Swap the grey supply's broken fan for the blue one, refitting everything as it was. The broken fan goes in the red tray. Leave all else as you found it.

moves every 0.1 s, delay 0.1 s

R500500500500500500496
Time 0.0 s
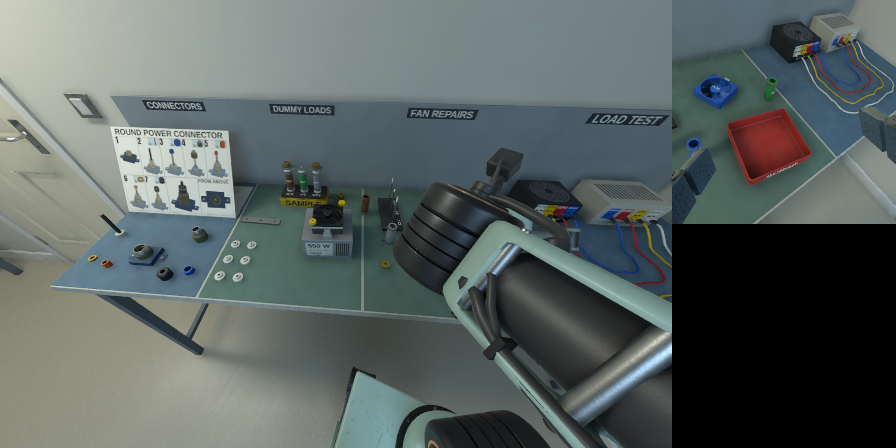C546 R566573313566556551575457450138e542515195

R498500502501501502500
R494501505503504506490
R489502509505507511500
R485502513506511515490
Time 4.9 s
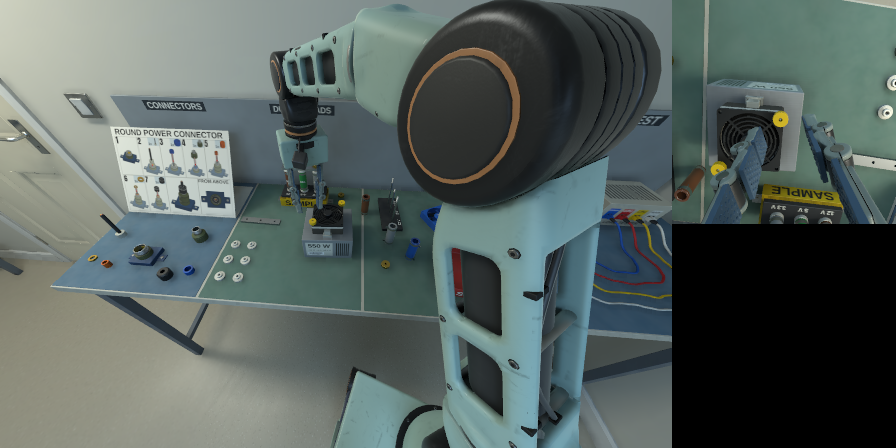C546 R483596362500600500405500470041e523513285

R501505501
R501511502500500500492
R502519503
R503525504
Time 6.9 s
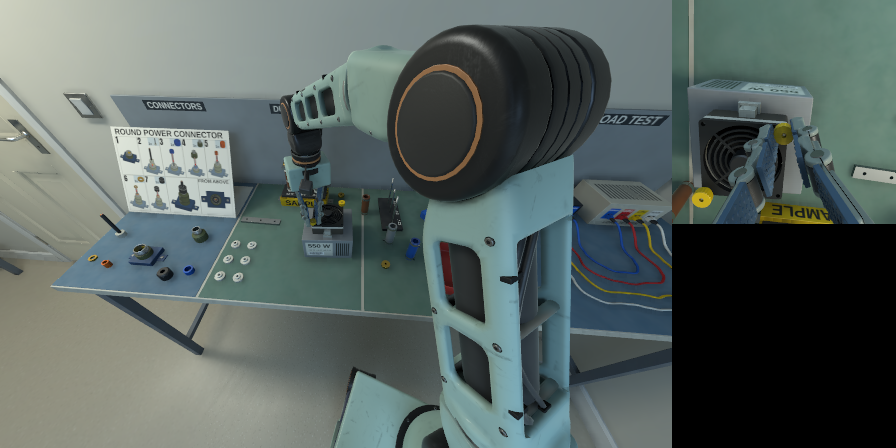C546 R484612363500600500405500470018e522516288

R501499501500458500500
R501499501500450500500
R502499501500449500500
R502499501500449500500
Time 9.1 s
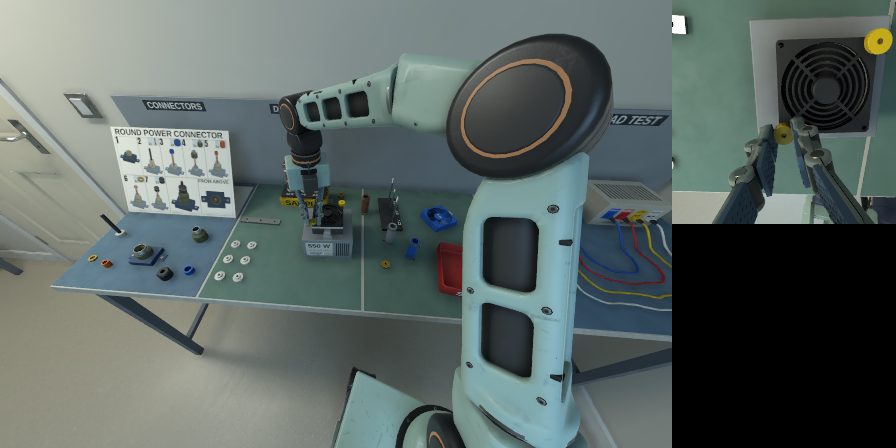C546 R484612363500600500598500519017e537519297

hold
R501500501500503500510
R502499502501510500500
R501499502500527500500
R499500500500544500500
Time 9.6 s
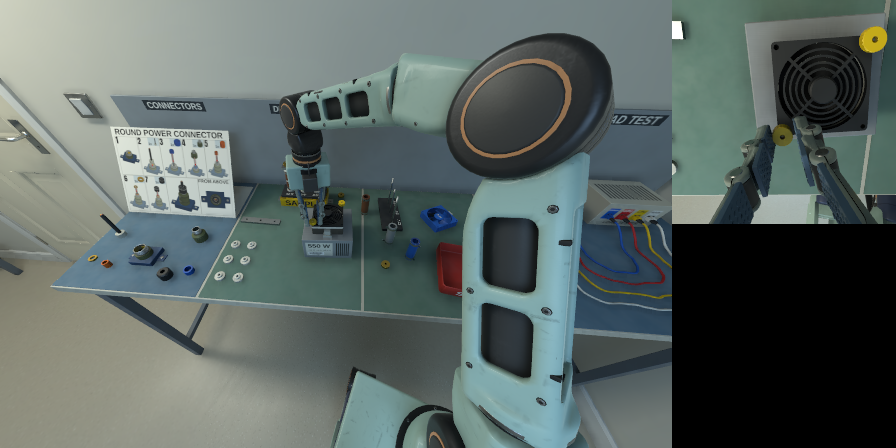C546 R485612364500600500600500507028e536519296

R499500499500553500500
R500500499500554500500
R500500500500554500500
R500500500500555500500
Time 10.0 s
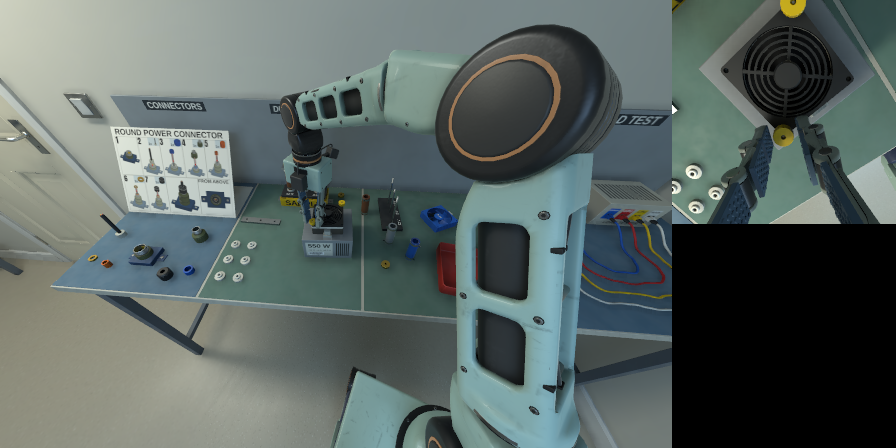C546 R485612363500600500577500436028e531517293

R500500500499555500500
R500500500499555500500
R500500500500553500500
R500500500500554500500
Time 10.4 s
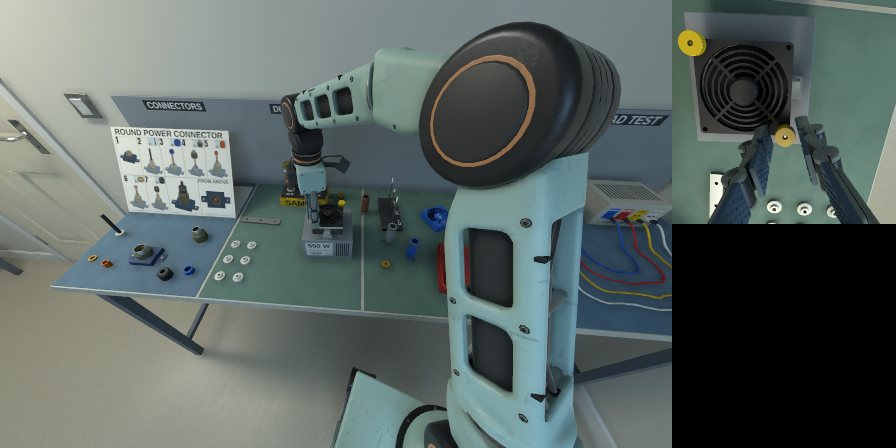C546 R485612363500600500496500400028e528516291

R500500500500555500500
R499500501499555500500
R500500500499555500500
R500500500500554500500
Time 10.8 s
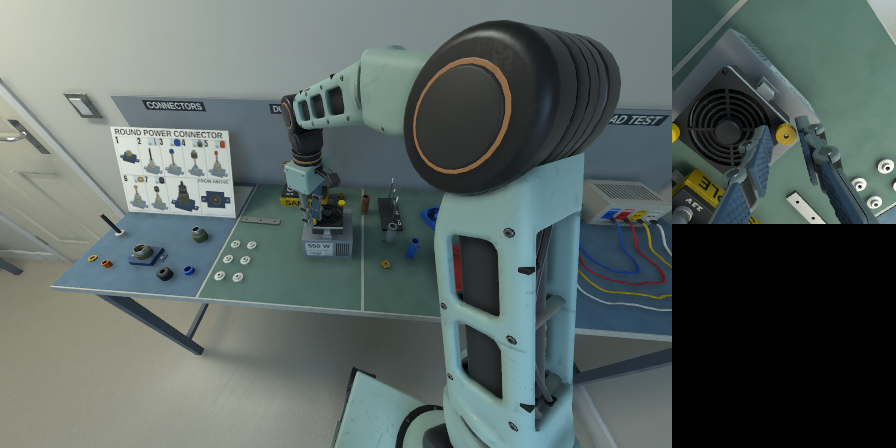C546 R485611364500600500431500427028e524516289

R500500499500554500500
R500500500499554500500
R500500500499554500500
R500500500500554500500
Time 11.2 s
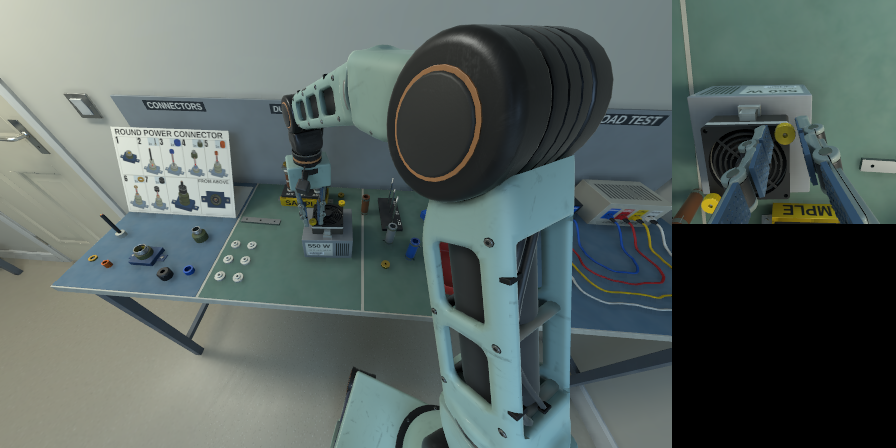C546 R485612364500600500400500499028e520516288

R500500500500555499500
R500500500500555500500
R499500500500554500500
R500500500500555500500
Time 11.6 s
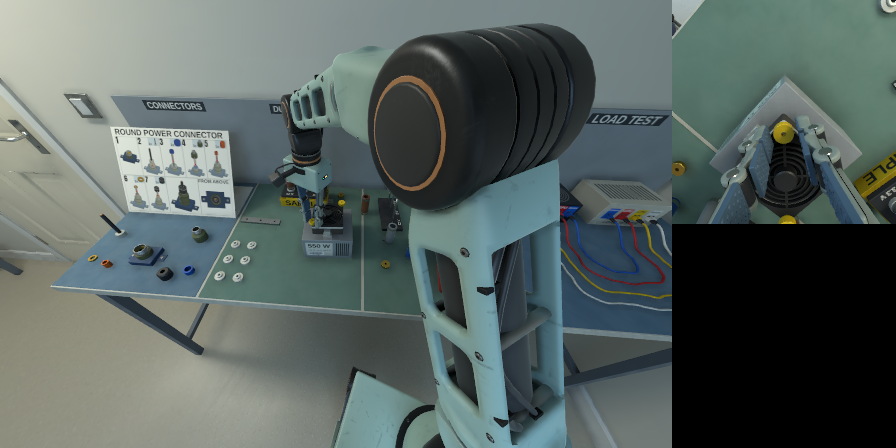C546 R485612363500600500431500572028e517516286

R500500500499554500500
R500500500499554500500
R500500500500555500500e487501494
R500500500500555500500
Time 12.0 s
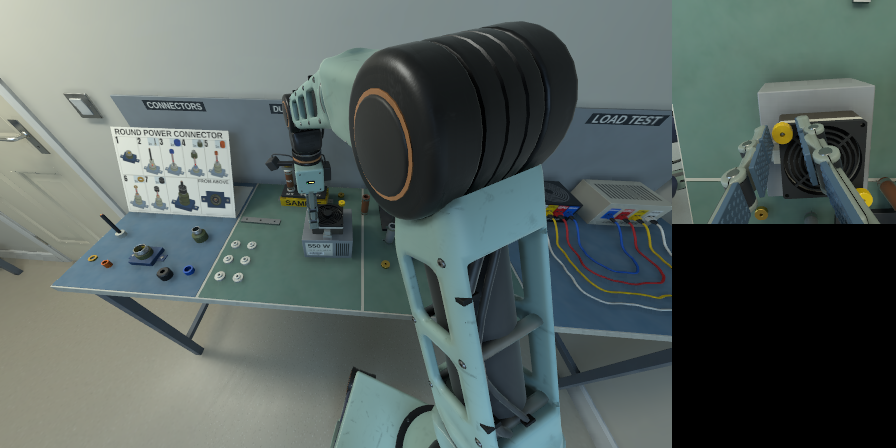C546 R485611364500600500505500600028e512516284

R499500500500554500500
R500500500500550500483
R500500500500528500500
R500500500500503500500
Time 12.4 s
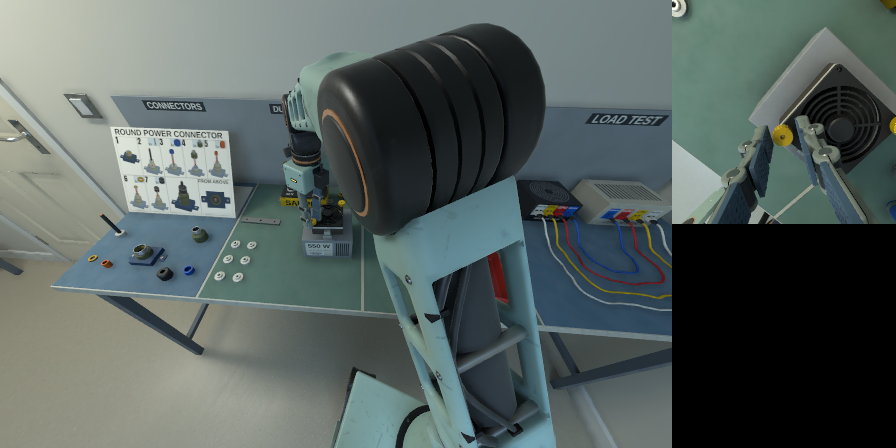C546 R485612363500600500571500570021e509517282

R501500501500475500500
R501500501500455500500
R501500501501447500500
R501500501501445500500
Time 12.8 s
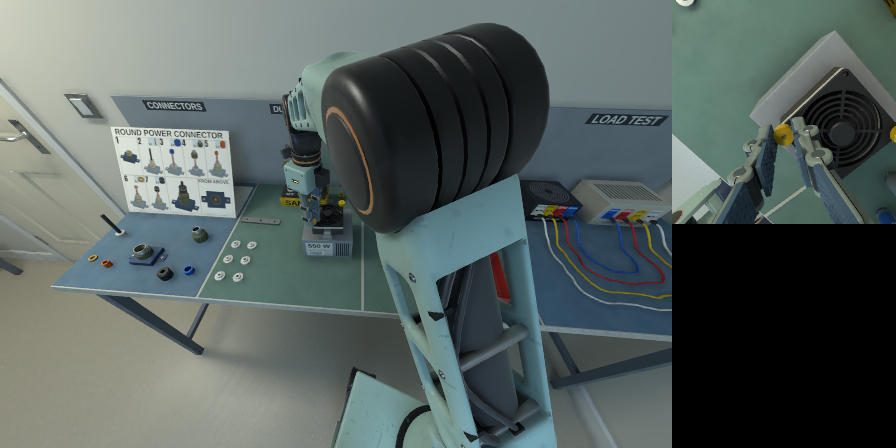C546 R484612363500600500536500593018e512516284

R501500501501445500500
R501500501501444500500
R501500501501445500500
R501500501501445500500
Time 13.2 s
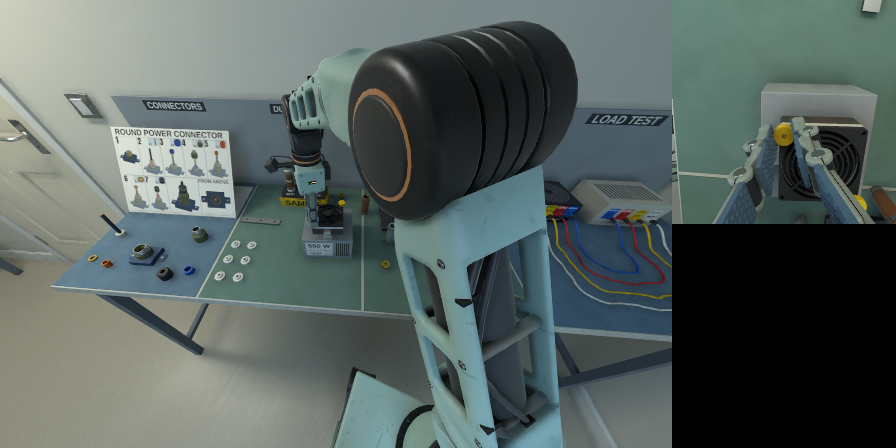C546 R484612363500600500456500590018e516516286

R501500502501445500500
R501500502501445500500
R501500502501445500500
R501500502501445500500
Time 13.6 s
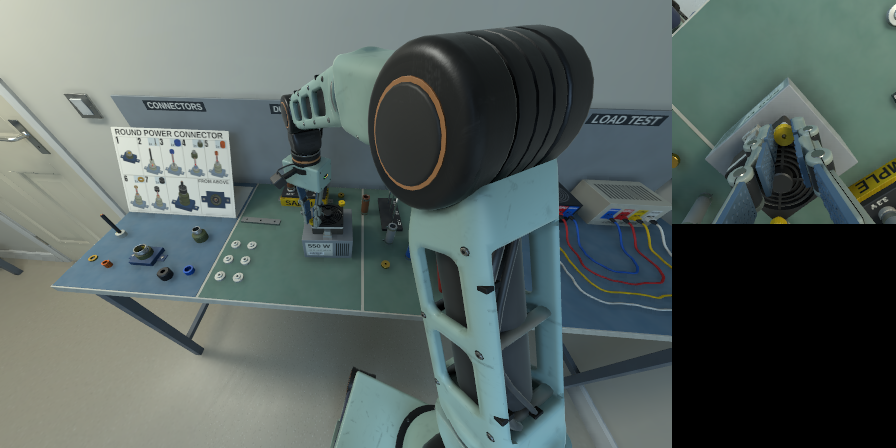C546 R484612363500600499405500530018e519516288

R501500502501446501500
R501500502501445501500
R501500502501445500500
R501500502501446500500
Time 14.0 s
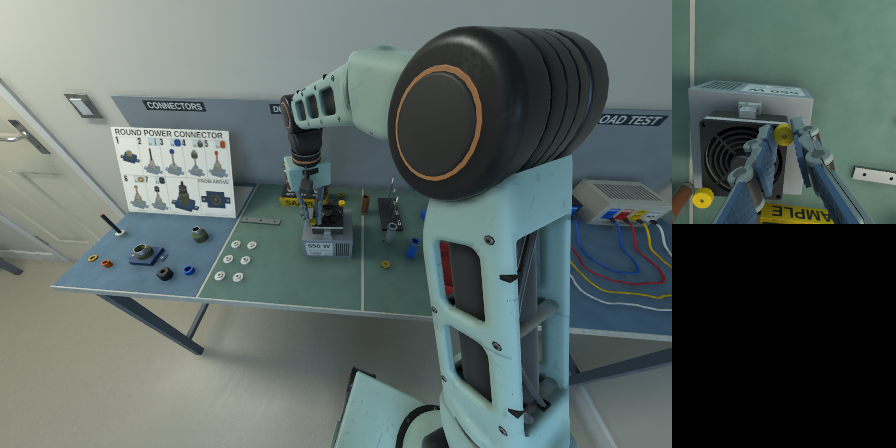C546 R484612363500600500418500443018e523516289

R501500502501445500500
R501500502501445500500
R501500501501445500500
R501500501501445500500
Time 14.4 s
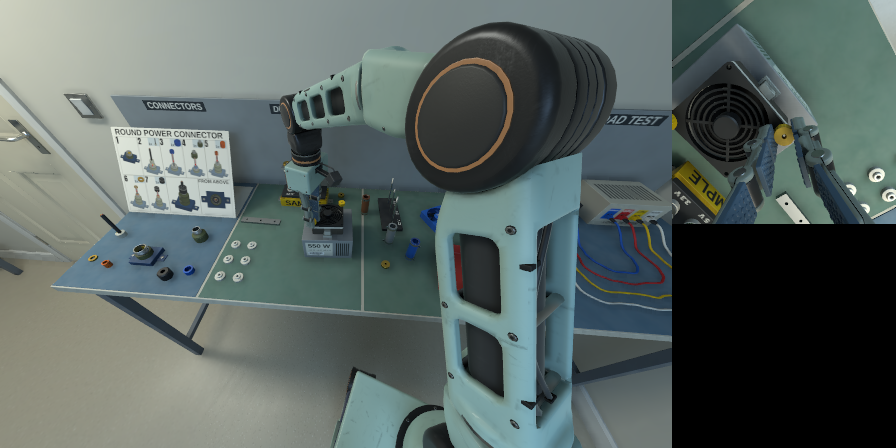C546 R485612363500600500485500401018e527516291

R501500501500446500500
R501500501500445500500e507502504
R501500501501445501500
R501500501501445500500
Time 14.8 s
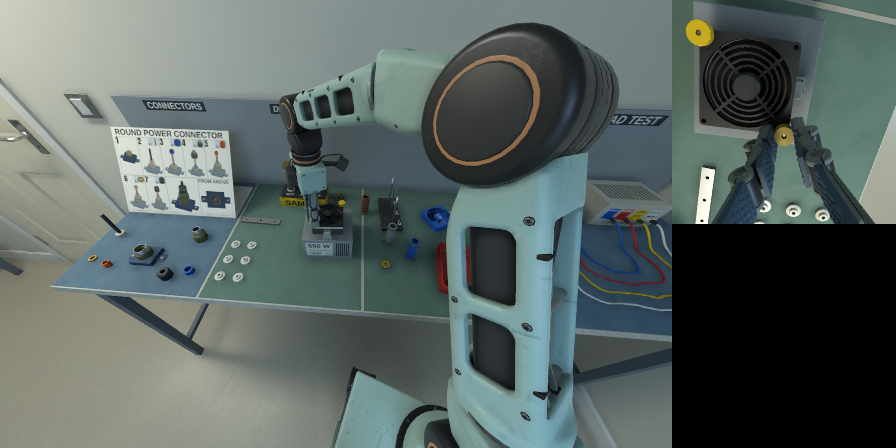C546 R485611363500600500553500415018e531517293

R501500501501445500500
R501500501500446500500
R502500501500446500500
R502500501501449501500
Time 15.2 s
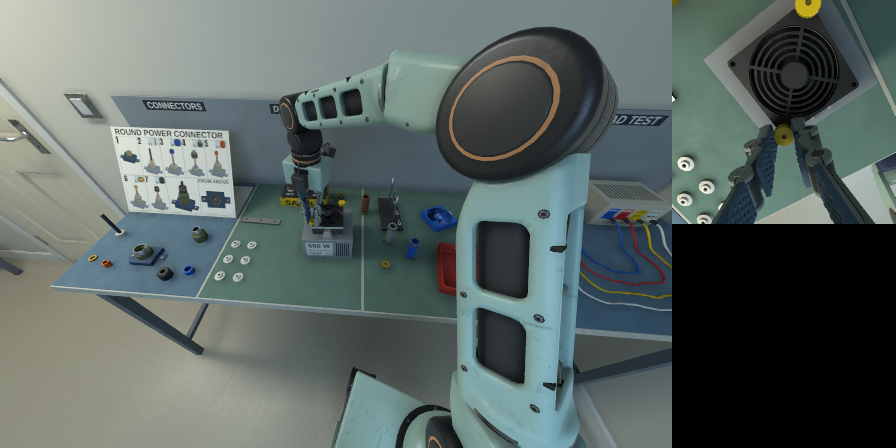C546 R484611363500600500598500480018e535519296

R502499501501468500500
R502499501500488500500
hold
hold
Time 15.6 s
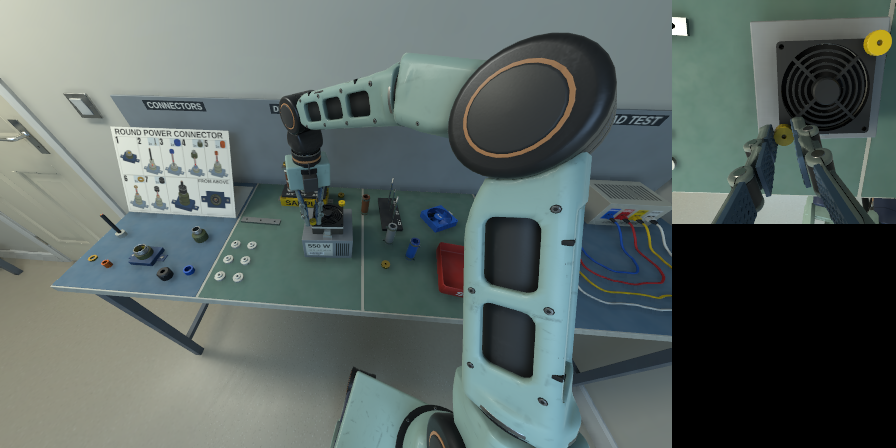C546 R484611363500600500598500520018e537520297

R500500500500500500500
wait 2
R501500500
R501500500500501500510
R501500500500503500500
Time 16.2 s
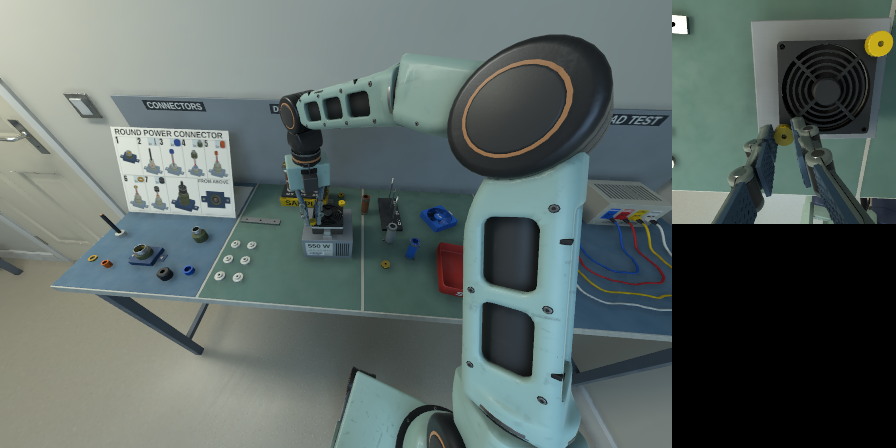C546 R484611363500600500598500520020e537520297

R501500501500508500500
R501500500500524500500
R500500500500542500500
R500499499500552500500
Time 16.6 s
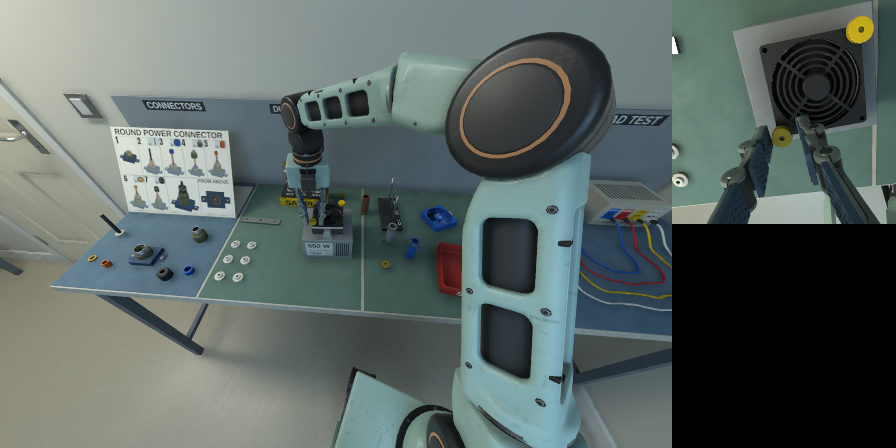C546 R485612364500600500599500484029e535519296

R499500500500554500500
R499500500500555500500
R499500500500555500500
R500500500499554500500
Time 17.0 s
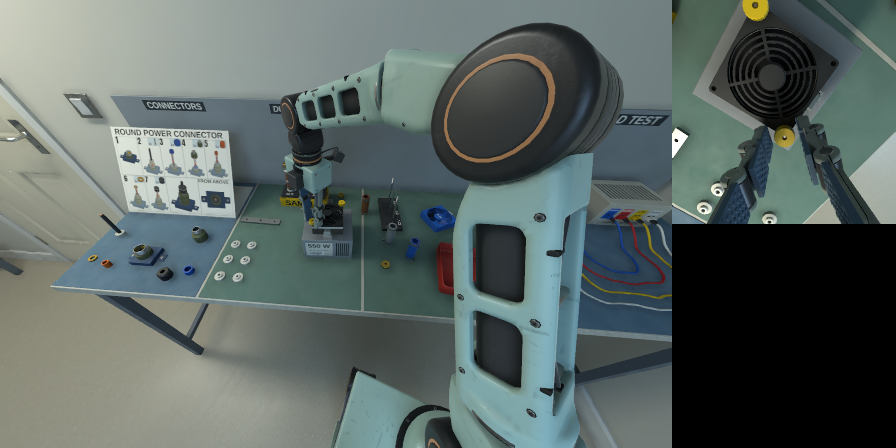C546 R485611363500600500557501418029e531517293

R500500500499554500500
R500500500500554499500
R500500500500554499500
R500500500500555500500
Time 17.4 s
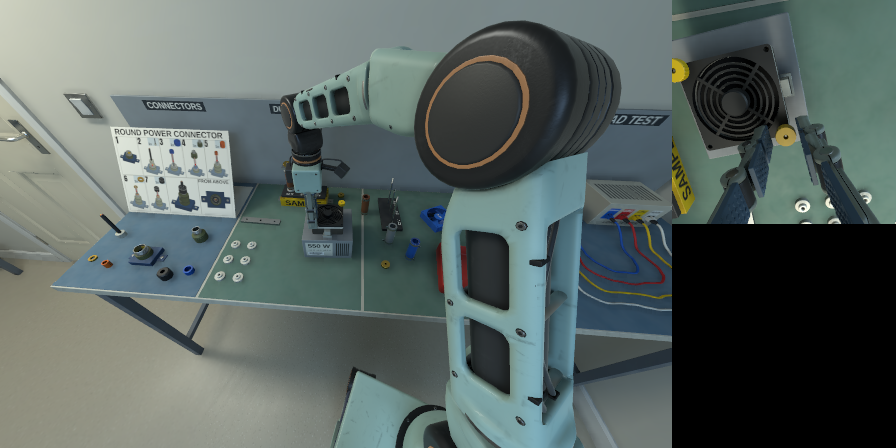C546 R485611364500600500479500402029e527516291

R500500500500554500500
R500500500499554500500
R500500500499554500500
R500500500500554500500
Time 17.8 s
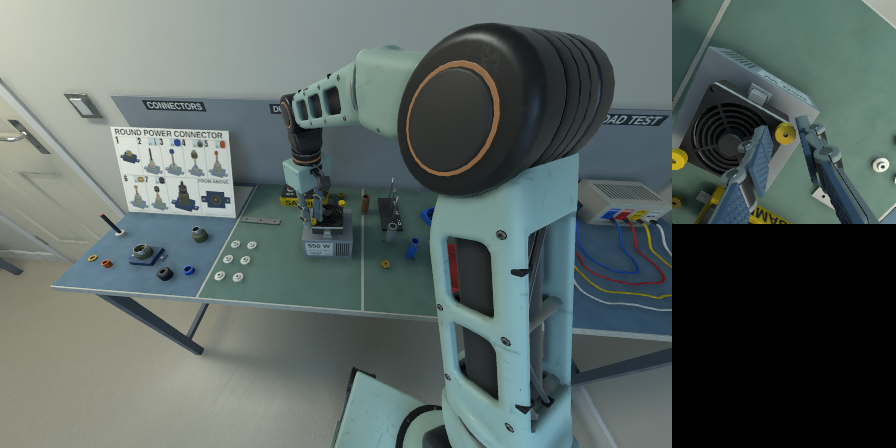C546 R485611364500600500415500447029e523516289

R500500499500555500500
R500500500500555500500
R500500501500554500500
R499500500500554500500
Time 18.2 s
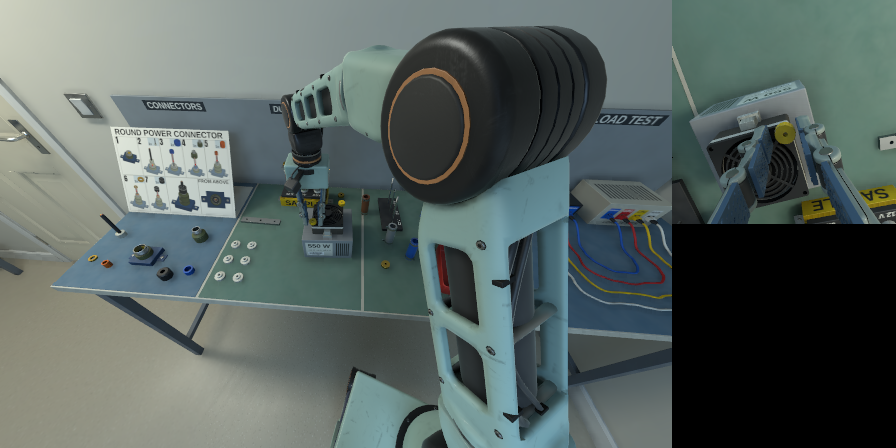C546 R485611364500600500403500525029e520516287

R500500500500555500500
R500500500500554500500
R500500500500555500500
R500500500499554500500
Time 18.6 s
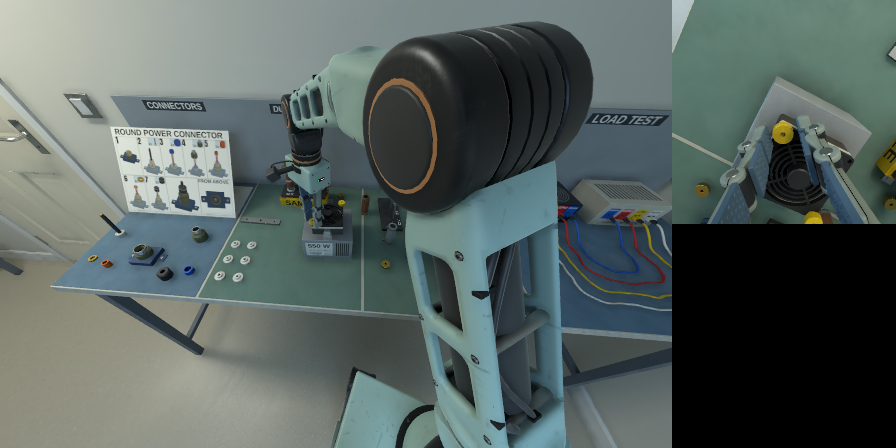C546 R485611363500600500462500592029e516516285

R500500500499554500500
R500500500500555500500
R500500499500555500500
R500500500500555500500e487502494
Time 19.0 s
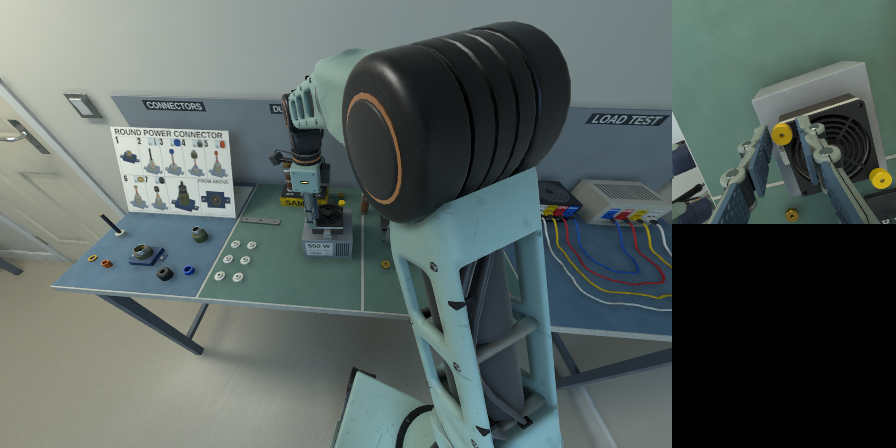C546 R485611363500600500541500591029e512516284

R500500500500552500482
R499500500500532500500
R501500500500508500500
R501500501500480500500
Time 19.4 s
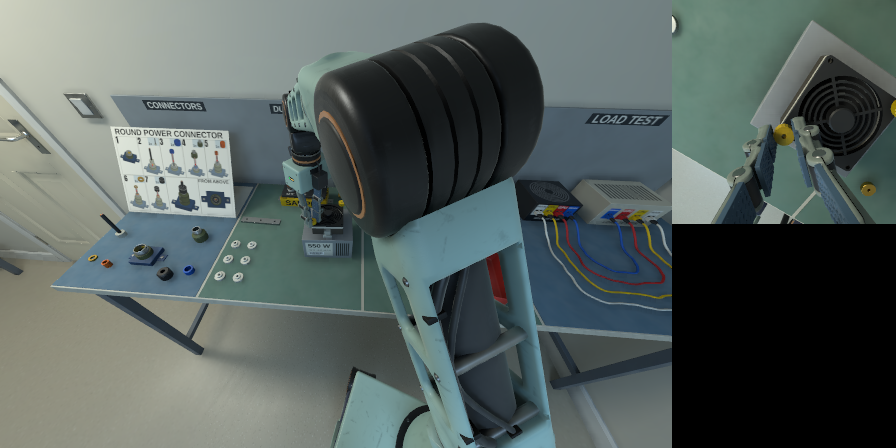C546 R485611363500600500571500570019e509517283

R501500501500458500500
R501500501501448500500
R501500501501446500500
R501500501501445500500
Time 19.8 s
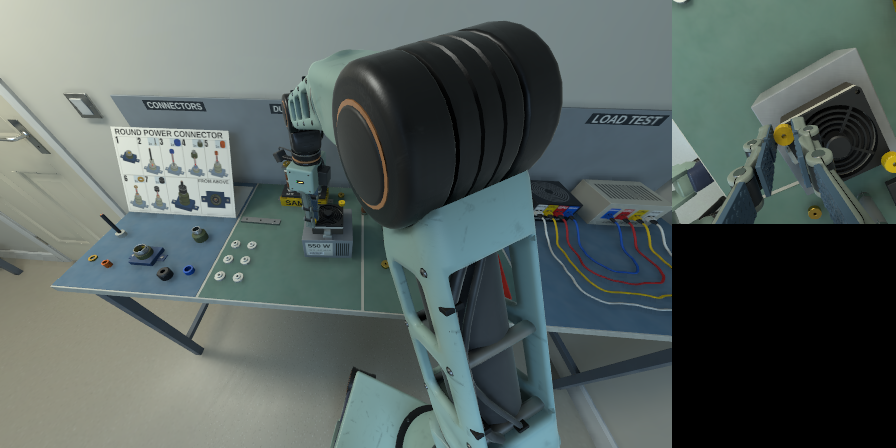C546 R484611363500600500510500599019e513516284

R501500501501445500500
R501500501501445500500
R501500501501445500500
R501500501501446500500
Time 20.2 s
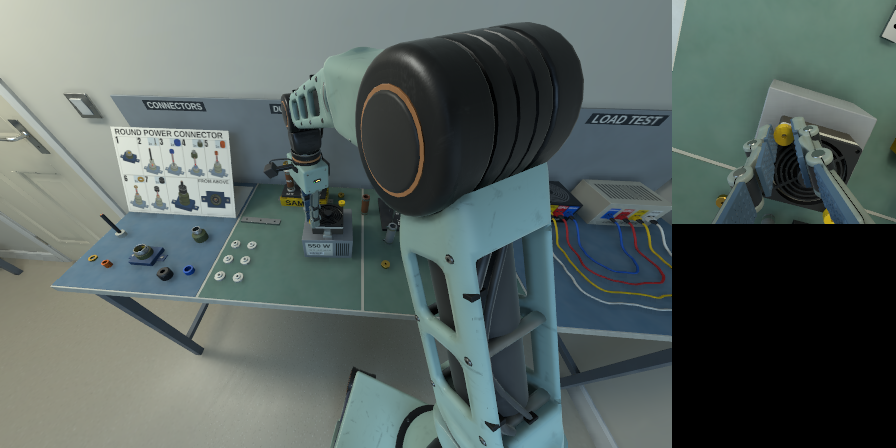C546 R484611363500600499434501575019e516516286

R501500502501445500500
R501500502501445501500
R501500502501446501500
R501500502501446501500
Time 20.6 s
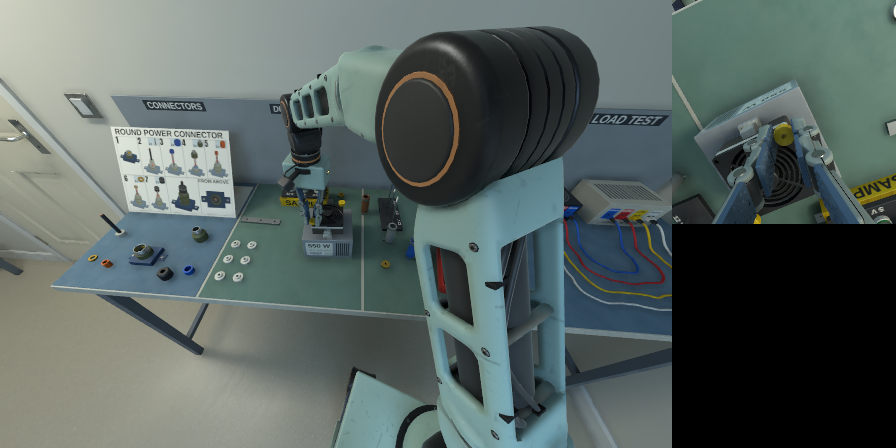C546 R484611363500600500400500505019e520516288

R501500502501445501500
R501500502501445501500
R501500502501445500500
R501500502501446500500
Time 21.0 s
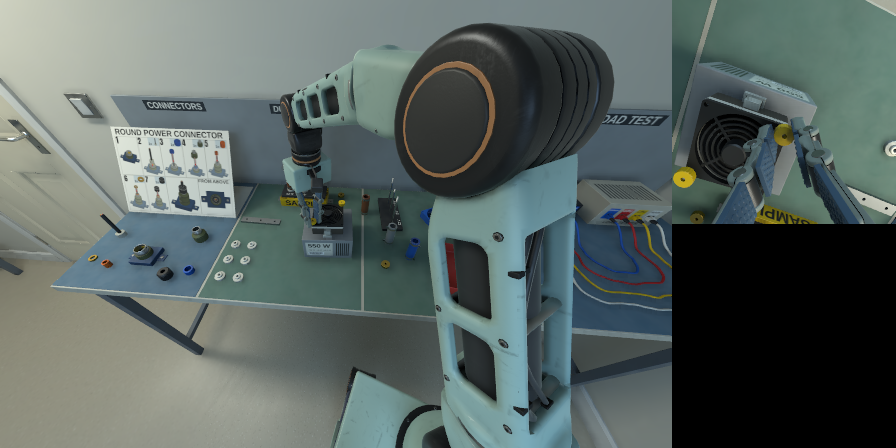C546 R484611363500600500428500430019e524516290

R501500502501446500500
R501500501501445500500
R501500501501445500500
R501500501501445501500
